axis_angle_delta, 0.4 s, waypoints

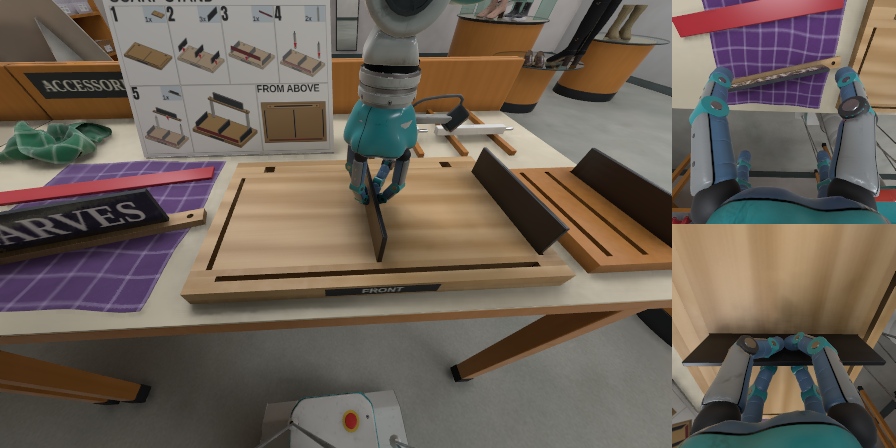R 407 -80 57, -3 2 -100, -70 71 4, 5, tips 0 -9 121, 10 0 122, 0 9 123, -9 0 123. L 398 339 252, 0 0 -100, 71 -71 0, 126, tips 0 73 123, 73 0 123, 0 -73 123, -73 0 123. Base. Head -5 47. Camera 156 -7 267, 68 -6 -73, -9 -100 0

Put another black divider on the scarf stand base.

right position: 0.1 0.0 0.0; rotation: -0.06 -0.94 -0.34 0.1; gripper: 1.1; thumb: 0.0 -0.3 0.0; index: 0.4 0.0 0.0; middle: 0.0 0.4 0.0; ring: -0.4 0.0 0.0
left position: 0.0 0.0 0.0
base: 0.0 0.0 0.0
